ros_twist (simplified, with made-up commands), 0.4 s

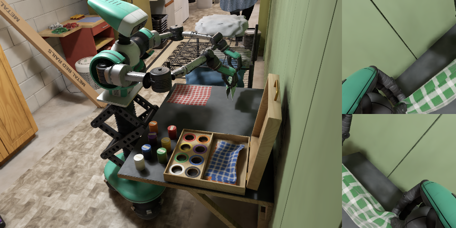R 619 74 155, 12 6 -99, 97 20 13, 0, tips 16 41 123, 21 56 125, 4 56 125, -12 51 122, -27 53 109. L 628 268 156, 12 -5 -99, -97 21 -13, 0, tips 16 -42 122, 20 -57 124, 4 -58 125, -13 -54 122, -28 -56 109. Base. Camera 725 -1252 837, -28 79 -55, 96 28 -8

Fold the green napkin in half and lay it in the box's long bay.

right_twist: {linear: {x: -0.040, y: -0.068, z: 0.054}, angular: {x: 0.03, y: -0.13, z: -0.02}}
right_gripper: {position: 0.000}
right_thumb: {thumb_x: 0.000, thumb_y: 0.000, thumb_z: 0.000}
right_index: {index_x: 0.000, index_y: 0.000, index_z: 0.000}
right_middle: {middle_x: 0.000, middle_y: 0.000, middle_z: 0.000}
right_ring: {ring_x: 0.000, ring_y: 0.000, ring_z: 0.000}
right_little: {little_x: 0.000, little_y: 0.000, little_z: 0.000}
left_twist: {linear: {x: -0.047, y: -0.067, z: 0.055}, angular: {x: -0.04, y: -0.12, z: 0.02}}
left_gripper: {position: 0.000}
left_thumb: {thumb_x: 0.000, thumb_y: 0.000, thumb_z: 0.000}
left_index: {index_x: 0.000, index_y: 0.000, index_z: 0.000}
left_middle: {middle_x: 0.000, middle_y: 0.000, middle_z: 0.000}
left_ring: {ring_x: 0.000, ring_y: 0.000, ring_z: 0.000}
left_little: {little_x: 0.000, little_y: 0.000, little_z: 0.000}
cmd_vel: {linear: {x: 0.000, y: 0.000}, angular: {z: 0.000}}
